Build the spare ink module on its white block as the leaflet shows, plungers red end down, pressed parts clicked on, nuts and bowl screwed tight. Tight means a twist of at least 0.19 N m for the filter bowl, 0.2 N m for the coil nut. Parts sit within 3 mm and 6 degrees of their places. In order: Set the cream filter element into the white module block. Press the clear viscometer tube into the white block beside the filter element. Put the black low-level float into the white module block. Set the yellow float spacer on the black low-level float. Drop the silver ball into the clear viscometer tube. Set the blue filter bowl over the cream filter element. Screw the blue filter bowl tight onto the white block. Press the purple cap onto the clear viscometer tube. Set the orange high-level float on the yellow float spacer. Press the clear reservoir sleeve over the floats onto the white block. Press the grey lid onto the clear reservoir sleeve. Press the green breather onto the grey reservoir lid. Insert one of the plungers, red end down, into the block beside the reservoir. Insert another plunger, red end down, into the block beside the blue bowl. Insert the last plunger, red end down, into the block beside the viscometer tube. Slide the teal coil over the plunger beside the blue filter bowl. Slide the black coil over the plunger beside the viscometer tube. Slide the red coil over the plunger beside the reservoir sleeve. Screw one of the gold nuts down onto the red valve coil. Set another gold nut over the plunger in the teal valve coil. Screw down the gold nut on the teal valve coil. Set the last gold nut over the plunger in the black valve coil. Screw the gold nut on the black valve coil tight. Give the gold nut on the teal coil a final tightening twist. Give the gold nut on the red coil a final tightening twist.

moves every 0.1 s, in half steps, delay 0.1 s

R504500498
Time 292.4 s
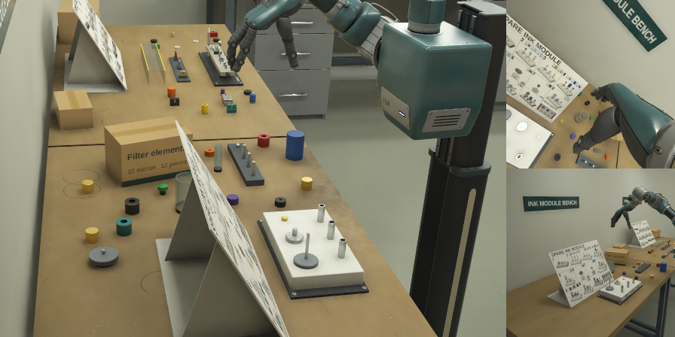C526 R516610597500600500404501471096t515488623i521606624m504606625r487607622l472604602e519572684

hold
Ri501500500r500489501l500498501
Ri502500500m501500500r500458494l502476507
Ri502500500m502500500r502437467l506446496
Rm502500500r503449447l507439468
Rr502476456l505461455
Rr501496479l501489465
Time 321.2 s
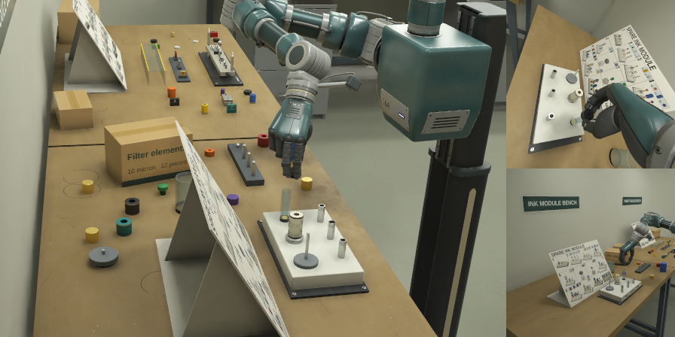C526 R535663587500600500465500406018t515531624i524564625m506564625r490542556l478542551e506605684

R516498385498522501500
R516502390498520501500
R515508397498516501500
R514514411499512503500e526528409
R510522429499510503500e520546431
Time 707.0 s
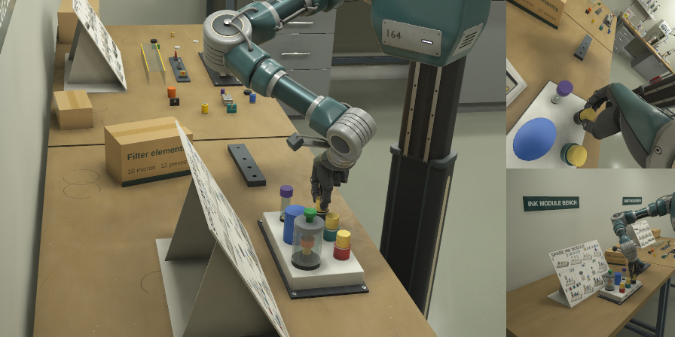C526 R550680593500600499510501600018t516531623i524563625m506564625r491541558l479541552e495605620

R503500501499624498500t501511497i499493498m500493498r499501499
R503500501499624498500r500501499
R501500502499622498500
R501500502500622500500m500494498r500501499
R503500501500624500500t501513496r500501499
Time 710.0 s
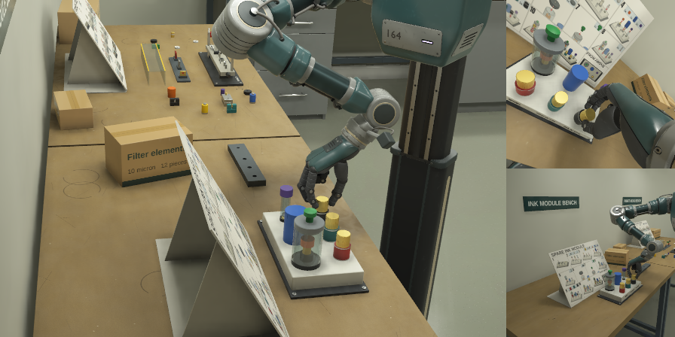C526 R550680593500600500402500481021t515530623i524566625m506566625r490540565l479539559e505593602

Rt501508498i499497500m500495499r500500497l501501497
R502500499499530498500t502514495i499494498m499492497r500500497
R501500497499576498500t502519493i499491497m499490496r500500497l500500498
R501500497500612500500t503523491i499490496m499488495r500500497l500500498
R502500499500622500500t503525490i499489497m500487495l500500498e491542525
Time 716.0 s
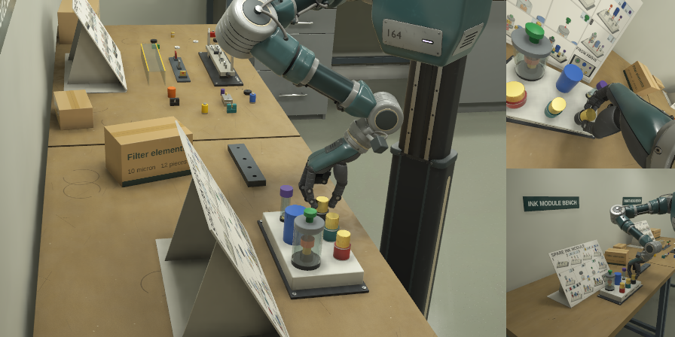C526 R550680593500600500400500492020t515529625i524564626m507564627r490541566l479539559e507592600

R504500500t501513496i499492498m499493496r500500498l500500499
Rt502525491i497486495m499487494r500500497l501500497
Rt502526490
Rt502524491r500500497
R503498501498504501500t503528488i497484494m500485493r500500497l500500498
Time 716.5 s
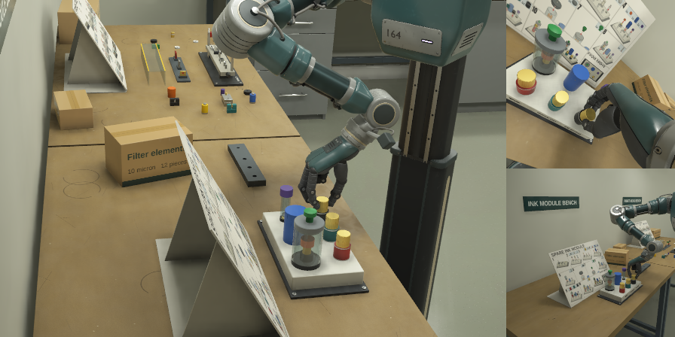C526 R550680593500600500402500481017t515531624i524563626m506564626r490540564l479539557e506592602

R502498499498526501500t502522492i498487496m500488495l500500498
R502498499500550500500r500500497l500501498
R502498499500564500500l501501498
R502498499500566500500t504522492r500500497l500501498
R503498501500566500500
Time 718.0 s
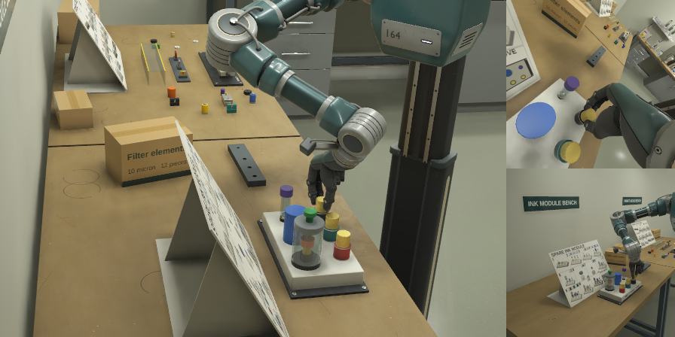C526 R549680592500600499466501594016t510532624i524561625m506565625r490543556l478542551e500602610

Rt510530487
Rm500484493
hold
R503498501t506523492i497488496m499487495
R504498500t502508498i499496499m499495499
R504496500t500499500i500501500m499500500
Rt500499500i500501500m500501500
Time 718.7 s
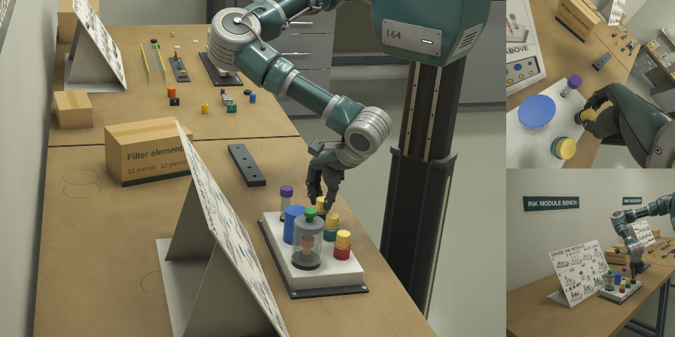C526 R550680593500600499454500589018t513531624i524562626m506565626r490543556l478542551e501601609

R504494500t500498500i500501500m500502500
Ri500502499m500502499
R503494501t501494500i500505499m500505499r500499501l500499501
R503490501t501495500i499505499r500497503
R503484501t502496500i499504500m500502500r500498506l500499504
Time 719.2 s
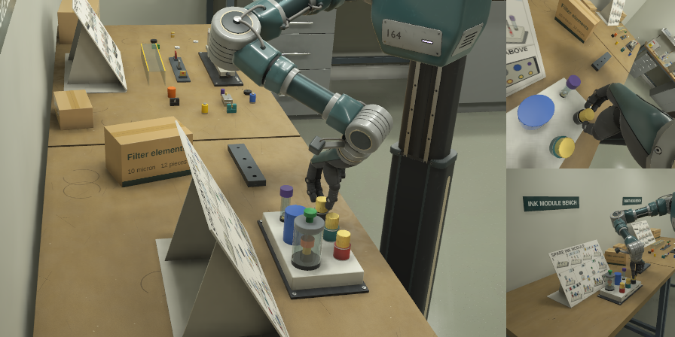C526 R550679593500600499454501589027t513526624i525567625m506569625r490542556l478542551e501600609

R503476501l501498506e496472493
R503468501t501500500i500500501e499454485
R503470501r500500502l500500503e499464489
R503478501i500499500r500500502l500500502e496480497
R503488501502500499500r500500502
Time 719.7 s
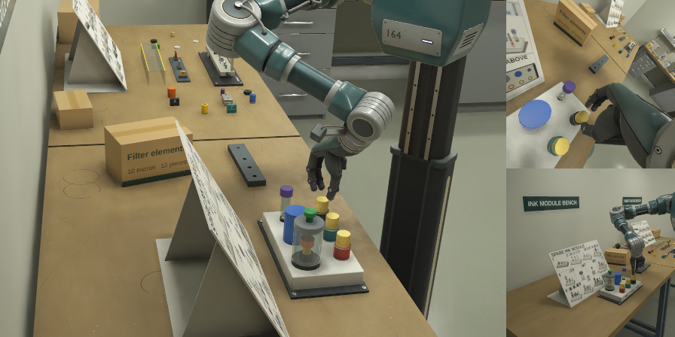C526 R550673593500600499454501589031t515524624i524570626m506570625r490540563l478540557e501593607

Rr500500502
Rr500500502l500500501
Rr500500502
Rl501499501
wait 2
R502502499
hold
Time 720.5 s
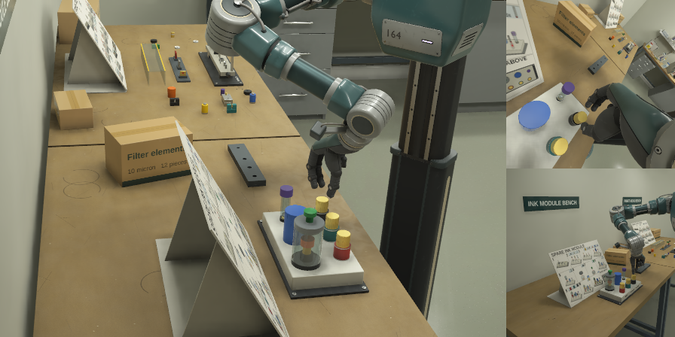C526 R550672593500600500454500589031t515524624i524569625m506570625r490540566l479539560e500593607

hold
hold
Rt500499501i499502501m500499500
Rt500492502i498511502m500490494
Rt500479502i496524502m499481479
Rt500470499i495530498m500476460
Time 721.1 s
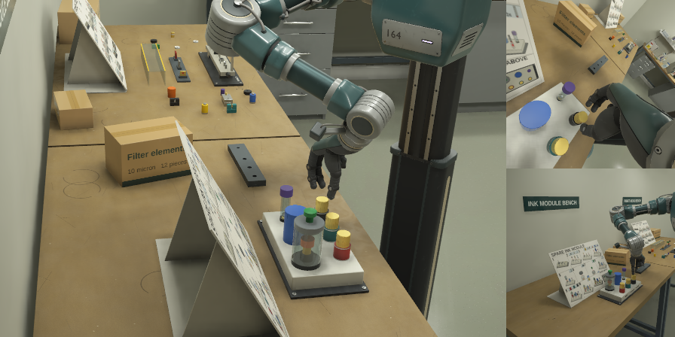C526 R550672592500600500454500589036t515519626i523576627m506564622r490540566l479539560e501593607

Rt500472497i494524496m501485459
Ri495513496m501495476
Rt501493498m500498491
Rm500499495
hold
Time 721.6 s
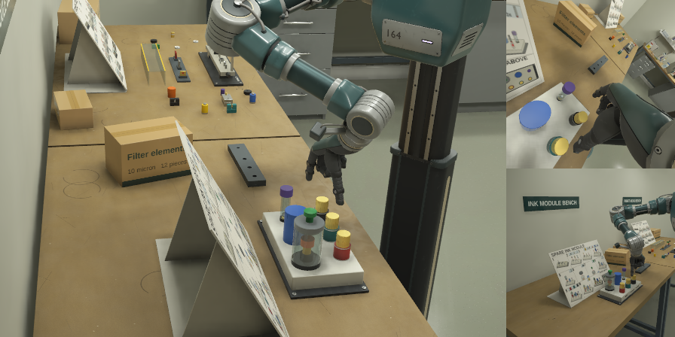C526 R550672592500600500454500589071t515488623i515605624m506543578r490540566l479539560e501593607

hold
R503500501500508500500t500509501i500489502
R503500501500518500500t500515501i500483499
R501502502500532500500t500515499i500483496
R501502502500544500500t500512493i500487488
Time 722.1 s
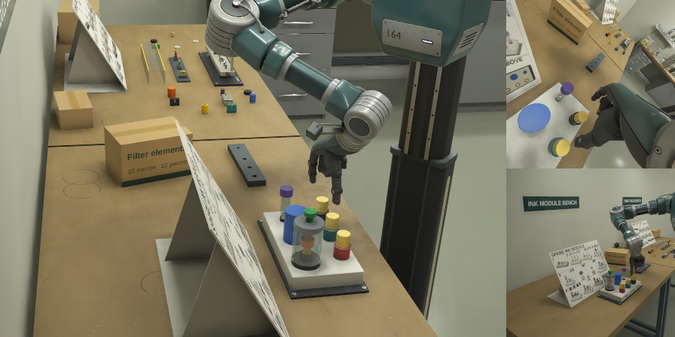C526 R550672592500600500462500592053t515499624i515591624m506543574r490540566l479539560e500593608

R501504502500554500500t500512486i501488485
R503502501500558500500t500510484i501490488
R503502501500556500500t500509489i501490494
R503502501500550500500t501510495i500498499
R501502502500538500500t501507499i501496500
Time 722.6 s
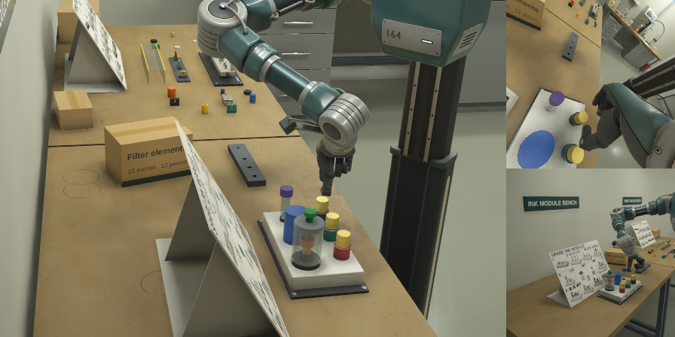C526 R550673593500600500508500600026t516517607i517573608m506543574r490540566l479539560e495596615

R503502501500524500500t500503499i501494499m500500499r500500499l500500499
R503500501500512500500t500498500i500498500m500501500r499500500l500501500
Rt500501500i500499500r499500500
R503500501m500500501r500500501
Rt500506498i501493497m500500499r500500499l500500499
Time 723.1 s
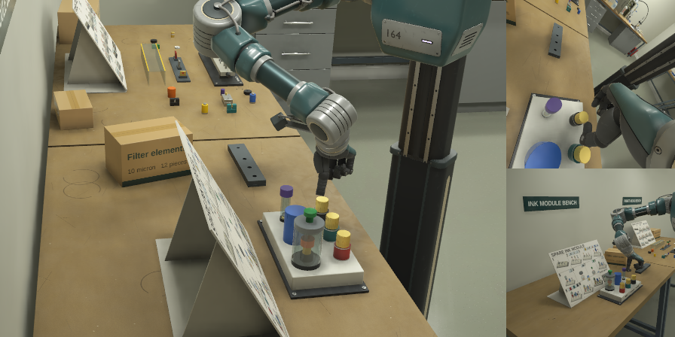C526 R550673593500600500524500597019t516522607i517570608m506544574r490540566l479540560e493597619

Rt501501500i500501500m500499500r501500500l500499500
Ri500502501
Rt500499501m500500501
hold
R503502501
R504512500
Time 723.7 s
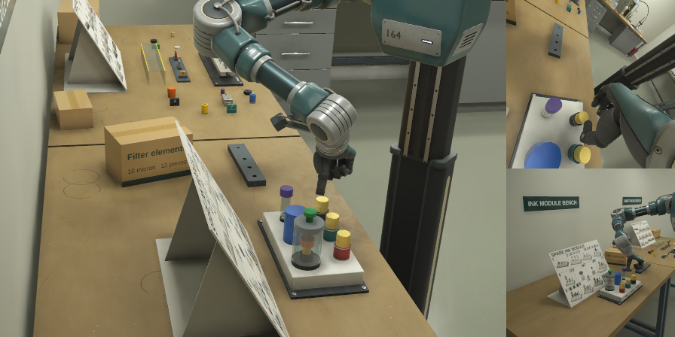C526 R550673593500600500524500597018t517524607i517570608m506543574r491540566l479539560e493597619

R504526500
R504540500
R504546500
R504540500
R504528500
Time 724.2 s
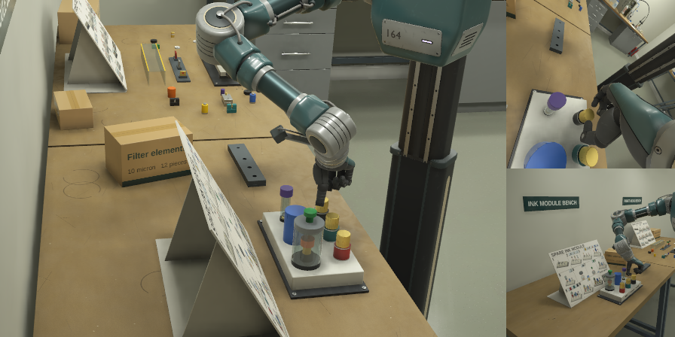C526 R550681593500600500524500597018t517524607i517570608m506543575r491540566l479539560e495602618

R503514501
hold
hold
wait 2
Rt501505500i500495500
hold
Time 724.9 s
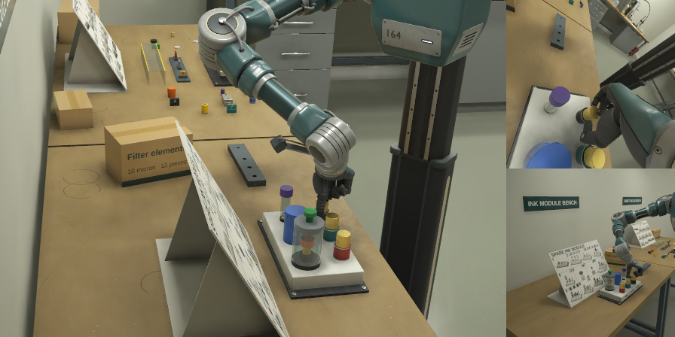C526 R550685593500600500524500597016t517525607i517569608m506543574r491540566l479539560e495604618

Ri501495500
Ri500500499
Rt500502498i501494497
Rt501513493i503485492m500500497r499500498l500501498
Rt502522488i505477486r500500497l501500497
R500498500t503525486i505476484m500500497l501501497
R500498500t503526486i505474484m500500497r500500497l501501497
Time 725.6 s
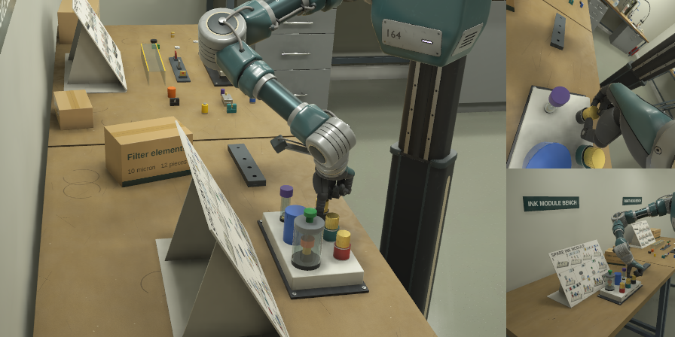C526 R550685593500600500524500597010t518529606i518565607m506543572r490540564l479539558e495604618

Rm500500497r500500497
Rt503526485i506474483m500500497l500500498
Rm500500497r500500497l500500498
hold
Rm500500497r500501497l500501498
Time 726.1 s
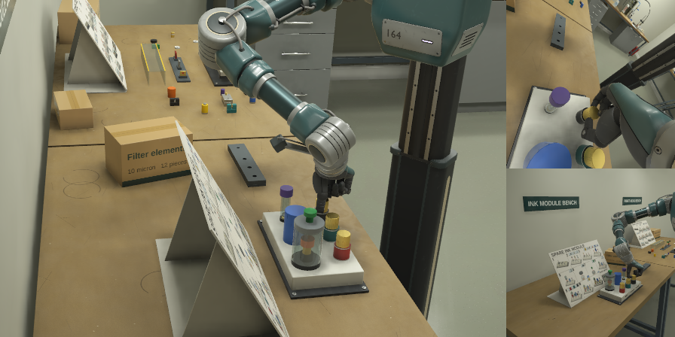C526 R550684593500600500524500597010t517529607i517565608m506544568r491540560l479540554e495603618

hold
Rm500500497l500501498
Rm500501498r499501499
hold
hold
R502500499500512500500r500501499
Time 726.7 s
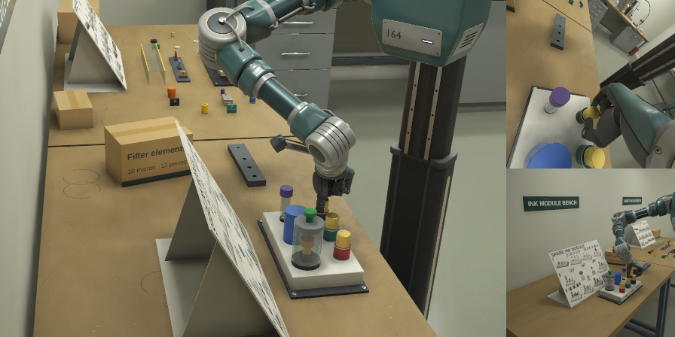C526 R550684593500600500524500597010t517529607i517565608m506544563r490541557l478541551e495603618

R502500499500524500500
R502500499500530500500
R503500501500528500500
R504500498500530500500
R504500498500530500500
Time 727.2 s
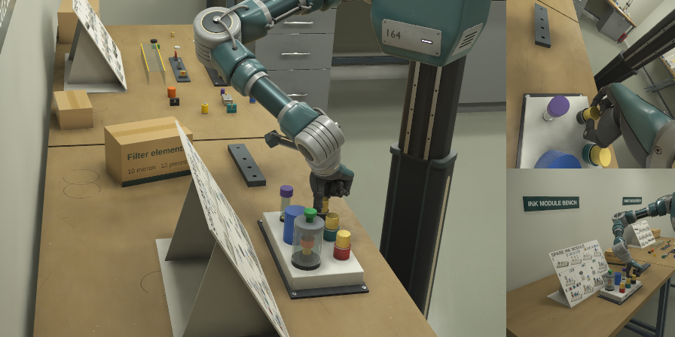C526 R550684593500600500543500590010t514530607i518565608m506544563r490542556l478541551e493604622

R504500498498530501500t508526483r500501499
R504500498498528501500
R504500498499522498500
R504500498499516498500
R504500498498512501500
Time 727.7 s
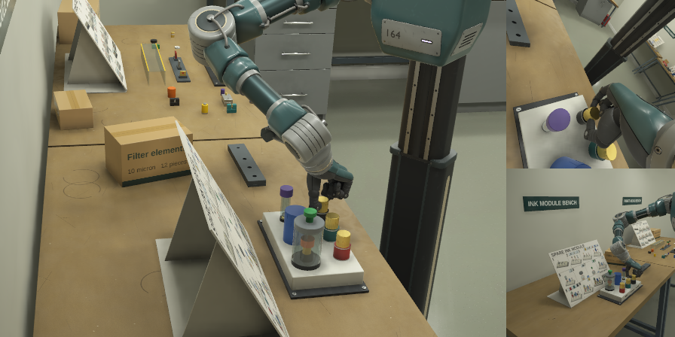C526 R550684593500600500562500579010t513530607i518565608m506544563r490543556l478541551e491605627

R504500498498512501500
R504500498498512501500
R504500498500512500500
R504500498500510500500t510526483
R504500498498512501500
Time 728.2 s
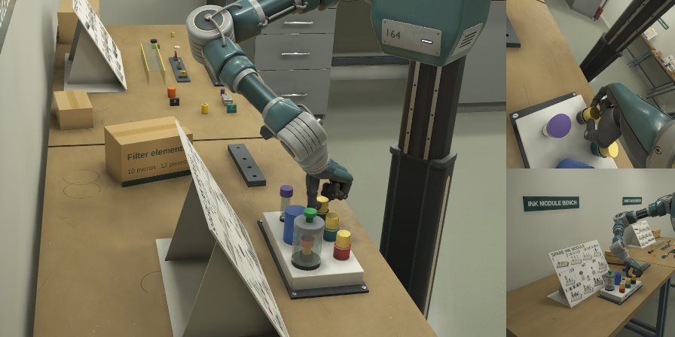C526 R550684593500600500569500573010t513530607i518565608m506544563r490543556l478541551e490605630

R504500498498512501500
R502500499498512501500
R502500499500512500500
R502500499500512500500
R502500499500512500500
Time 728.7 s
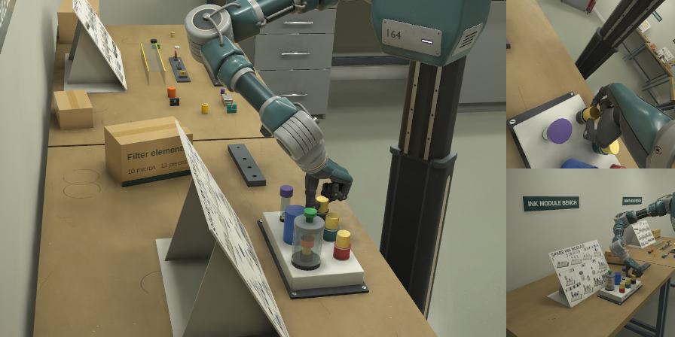C526 R550684593500600500575500566010t514530607i518565608m506544563r490543556l478541551e489605632

R502500499498512501500
R502500499498512501500
R502500499498512501500e495494507
R502500499500512500500t510526483i505474483
R502500499500510500500
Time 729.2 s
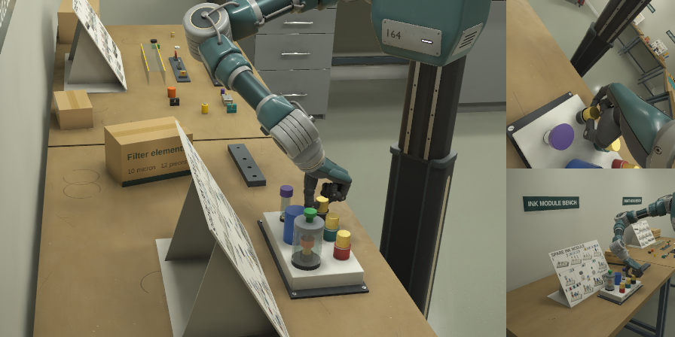C526 R550684593500600500581500559010t514530607i518565608m506544563r490543556l478541551e488605634

R502500499500508500500
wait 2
Rt506514493i502485493
Rt499500500i500499500
Rt500499500i500501500
Rt499498500i499502500
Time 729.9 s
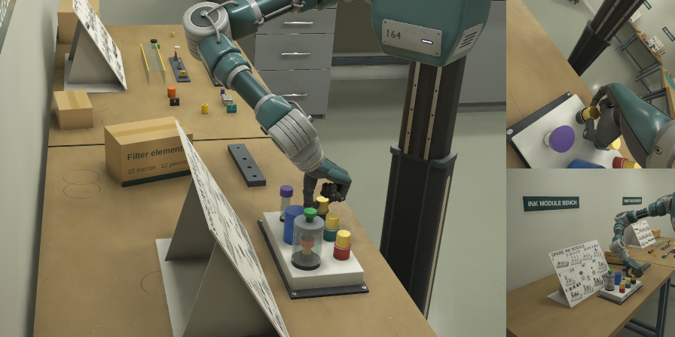C526 R550684593500600500582500557011t514529607i519565609m506544563r490543556l478541551e487605635

Rt500497500i499502500
Rt500497500i500502500
Rt500497500i500503500
hold
Rt501499500i499501500m500499505r500499502l500498502
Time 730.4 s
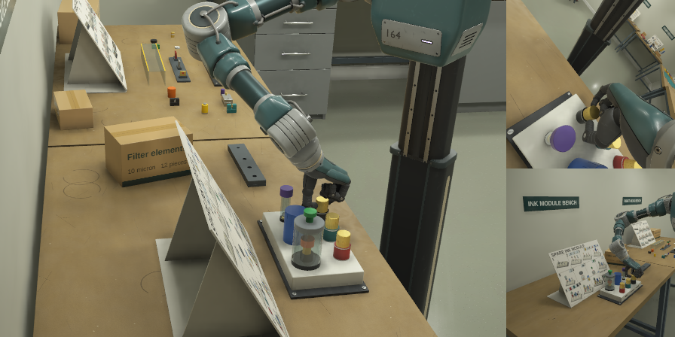C526 R550684593500600500583500556016t514526607i518569609m506544563r490543556l478541551e487605635

Rt502500499i499499499m500499507r500498506l500498505
Rm500499507r500499505l501498505
Rt502500500m500500506r500499503l500500503
Rm500500504r500500502l500500502
Rr500500502l500500502
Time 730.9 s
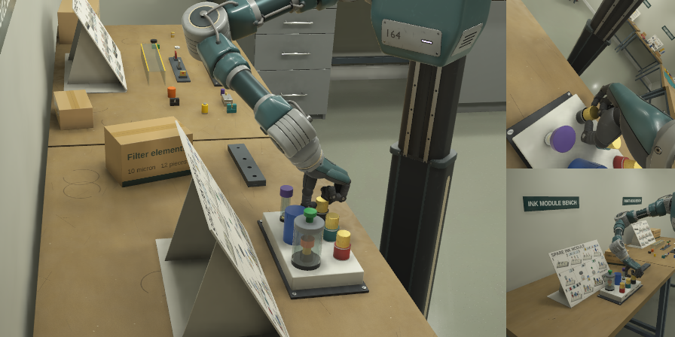C526 R550684593500600500583500556016t516525606i517569608m506543571r490541561l479539556e487605635

Rm500500501r500500502
R503496501m500500501r500500502l501500502
R502490499t500499500i499501500r500500502
R504480498r500500502
R506474490501492502500i500501500l500500501
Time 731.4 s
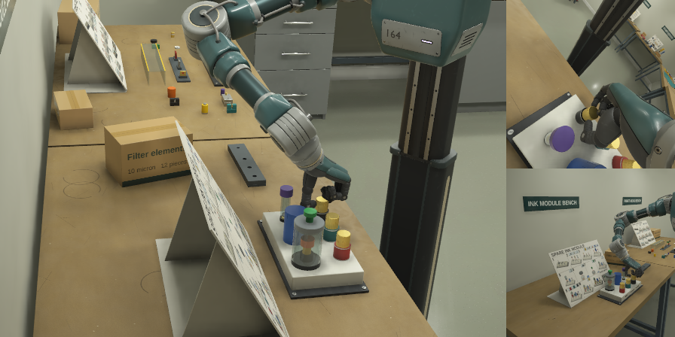C526 R550683593500600500583500556017t517524607i517570608m506543574r490541565l479539559e487604635

R508470477501476502500r500499501
R511474465500458500500
R512484458500446500500
R512494458500440500500
R512500458501438502500
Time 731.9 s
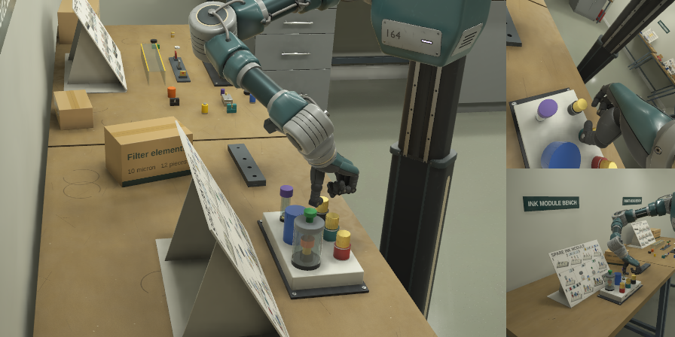C526 R551677585500600500561500579018t517524607i517570608m506543574r490540566l479539560e491602624

R512510459499442503500
R512520462499452503500
R508528473500468500500
R504530486500484500500
R503524496
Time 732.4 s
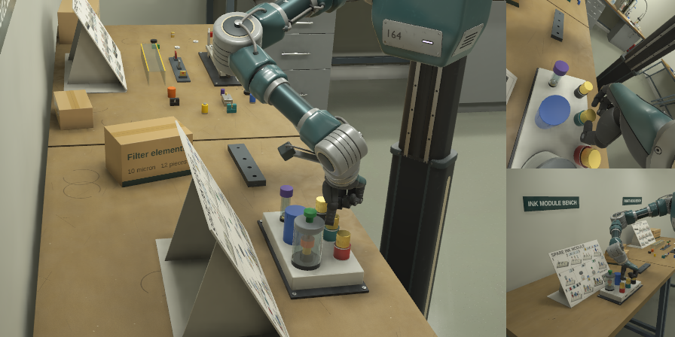C526 R554682576500600500524500597018t517524607i517570608m506543574r490540566l479539560e503603608

R503512501
hold
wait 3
R504500500t501505500i500495500
hold
R504502500i501495500
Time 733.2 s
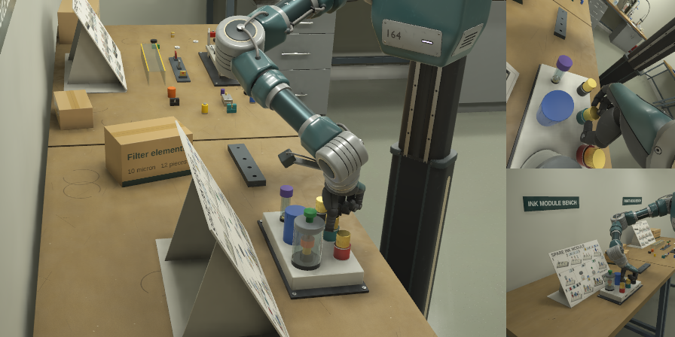C526 R554684576500600500524500597014t517526607i517568608m506543574r490540566l479539560e504604607

R504500498i501495500
Rt500502498i501495498l500500499
Rt501513493i503486492m500500497r500500498l500500498
Rt502522488i504478485r500500497l501500497
R502500499t503524487i505476484m500500497
Rt502526486i504474483m500500497r500500497l501501497
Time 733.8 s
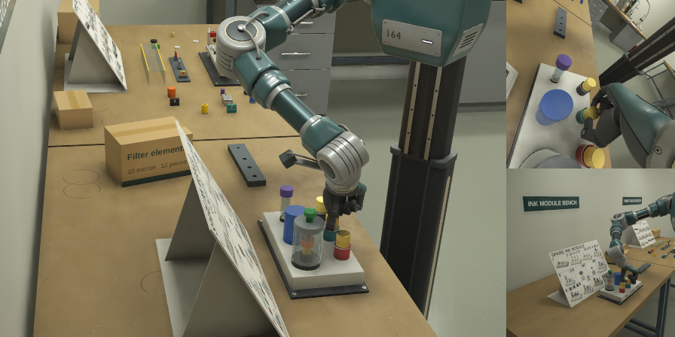C526 R554685576500600500524500597010t518529606i519565608m506543571r490540564l479539557e505605607

Rm500500497r500500497
Rt503526485m500500497l500500498
Ri505473482m500500497r500500497l500500498
R503500501500502500500
R503500501500512500500m500500497r500501497l500501498
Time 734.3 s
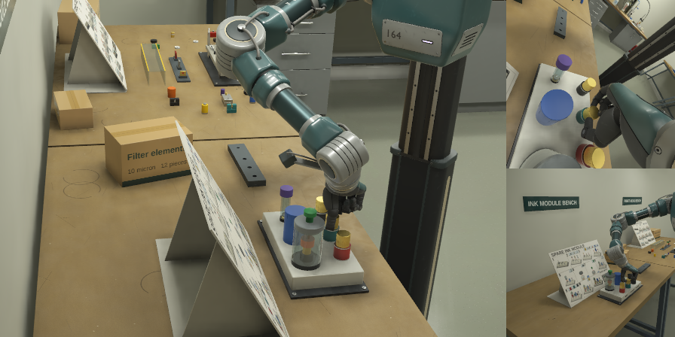C526 R554684576500600499524501597009t518530606i518566608m506543567r491540560l479540554e505604607

R503500501500522500500
R503502501500528500500
R503502501500530500500m500501498r499501499l500501499
R504500500500530500500
R504500500500530500500
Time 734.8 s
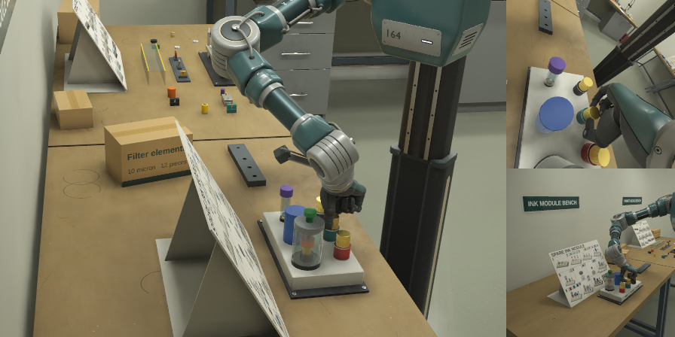C526 R553684576500600500543500590009t514530607i519566608m506544564r490541557l478541552e501605611

R504502500500530500500t508525484m500501499r500501499l500501499
R506502499500530500500
R506502499500524500500
R506500499500516500500
R504500498498512501500
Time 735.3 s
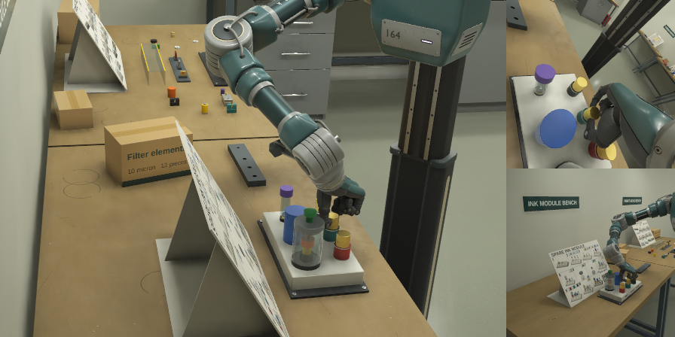C526 R553684576500600500561500579010t513530606i519565608m506545562r490542556l478542551e499606615

R503500501500500500500
hold
hold
hold
Rt509526484i504473481r500501500
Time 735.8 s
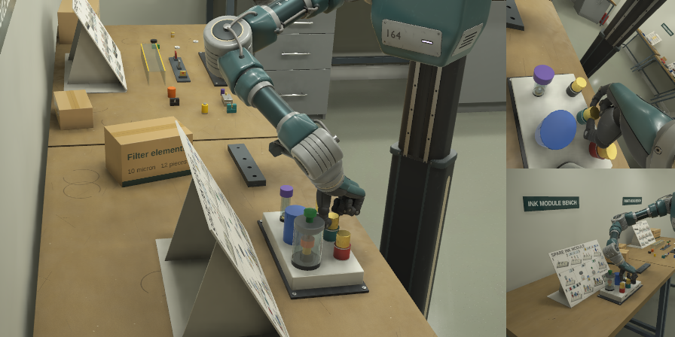C526 R553684576500600501562500579010t513530606i519565608m506545562r490542556l478542551e499606615

hold
R504500500500508500500
R504500500500514500500
R504500500500514500500t511526484
hold
hold
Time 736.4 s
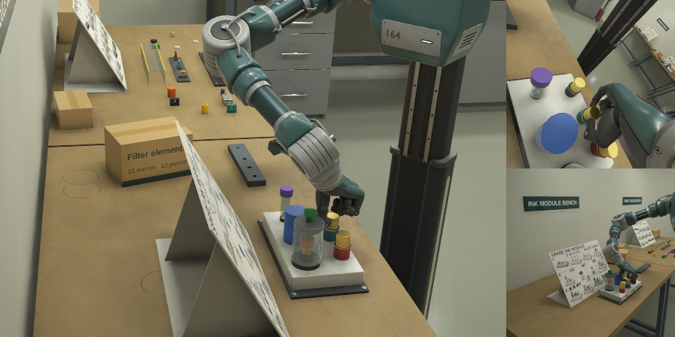C526 R553684576500600501566499575010t513530606i519565608m506545562r490543556l478542551e498607616

Rt510523488i504476484
Rt504510496i501489495
Rt499500500i501500500
Rt500499500i501501500
Rt499498500i500502500
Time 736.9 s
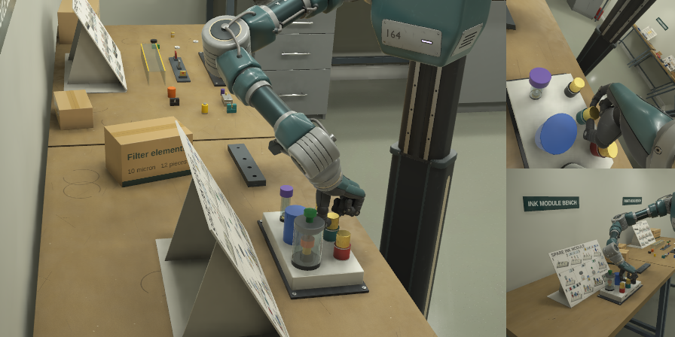C526 R554684576500600501567499575011t513529607i520565608m506545562r490543556l478542551e498607616

Rt499497500i499503500
Rt499497500i499504500
Rt500497500i500503500
Rt502499500i499501500m500499505r500499502l501498502
Rt503499500m500498507r500498506l500499503
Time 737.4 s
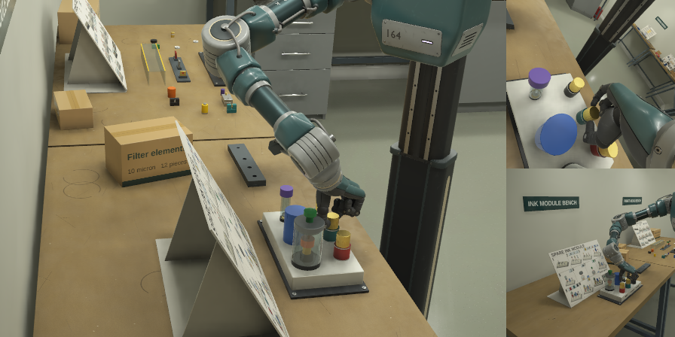C526 R554684576500600501567499574017t513525607i519570608m506545563r490543556l478542551e498607616

Rt503500499i498499499m500499508r500499504l500499504
R504500500m500500506r500499503l500499503
Rt501500500m500500505r500500502l501497504
R504498500t501500500l501498503
R503496501t501499500i500501500r500500502l501500504
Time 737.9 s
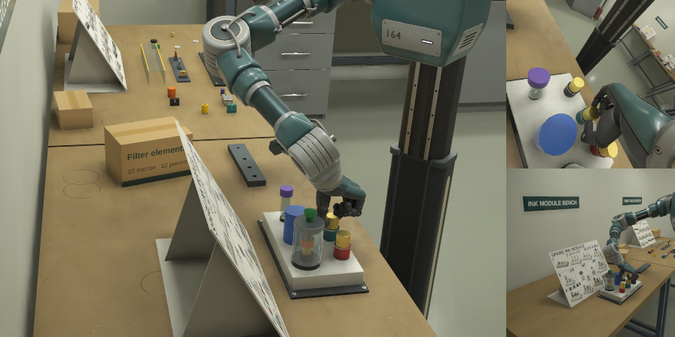C526 R554685576500600501567499574016t516525606i517569608m506543573r490541562l479539557e498607616

R504486498t501499500r500500502l500500502
R503476494r500500502
R505472488498484501500r500500502l500500501
R507474483498464501500
R510482476501446502500r500499501
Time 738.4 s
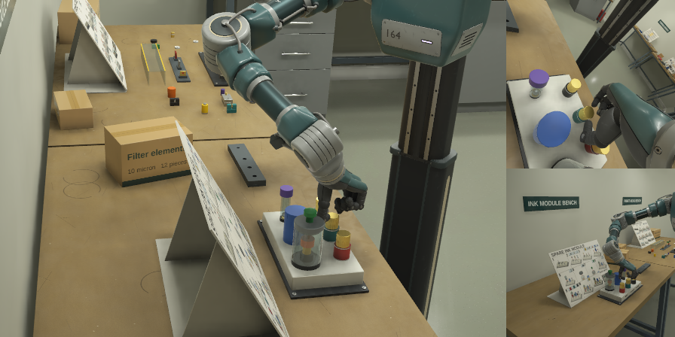C526 R554680574500600500562500579018t517524606i517570608m506543574r490541565l479539560e498605615

R509488475501436502500
R509492475501432502500
R507494476500432500500
R507496476500432500500
R507498476500432500500
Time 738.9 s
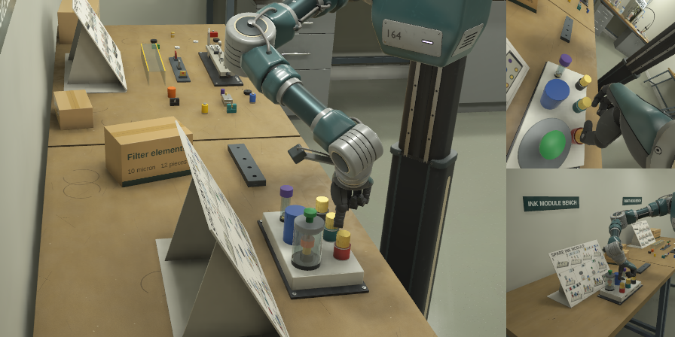C526 R556677567500600500509500600018t517524606i517570608m506543574r490540566l479539560e509601601

R509502475501432502500
R509506475501432502500e542504473
R507514476501438502500e535528488
R507520478500448500500e529542498
R505526484498466501500e521544505
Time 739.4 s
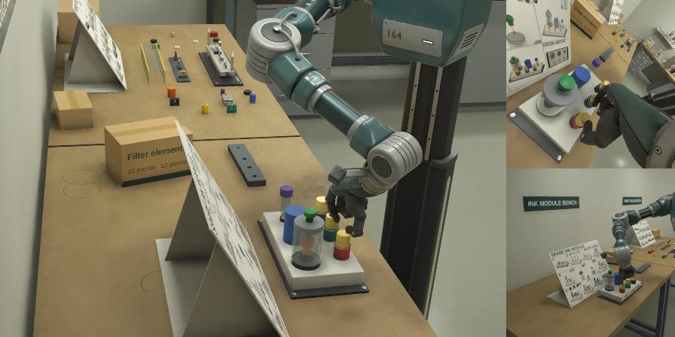C526 R557679561500600501453499588018t517524606i517570608m506543574r490540566l479539560e520601593

R504530491e516542509
R501524497e509530509
hold
hold
hold
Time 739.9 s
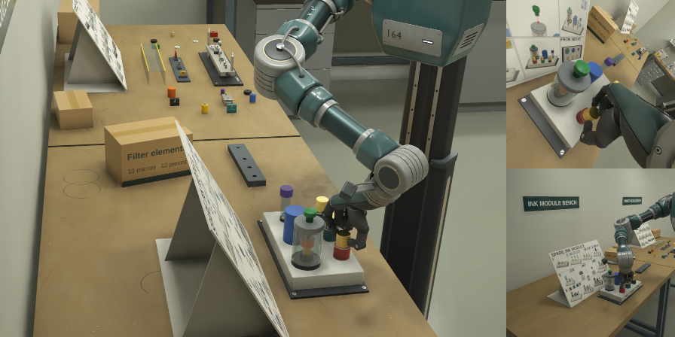C526 R557684559500600500444500583018t517524606i517570608m506543574r490540566l479539560e523610595

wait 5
Rt500504500i500496500
R504502503t500505500i500495500e502510504
Re503514505
Ri501495500
Rt500502499i501495498l500500499
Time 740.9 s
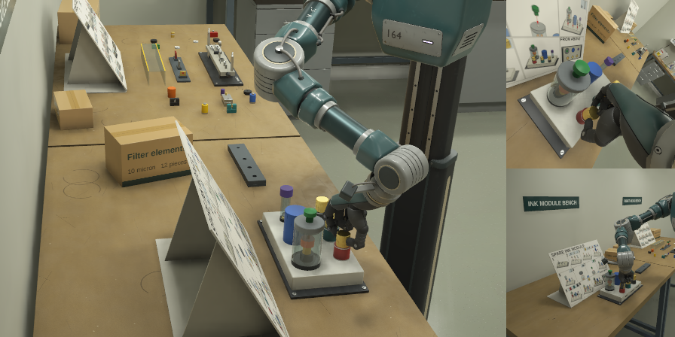C526 R557685559500600500444500583012t517528606i517566608m506543574r490540566l479539560e523611596

Rt501512494i503486492m500500498r500501498l500500498
Rt503522489i505478486m500500497r500500497l501500497
Rt503525487i505477485m500500497
Rt503527485i505475484m500500497r500500497l501501497
Rm500500497r500500497
Ri506474483m500500497l500500498
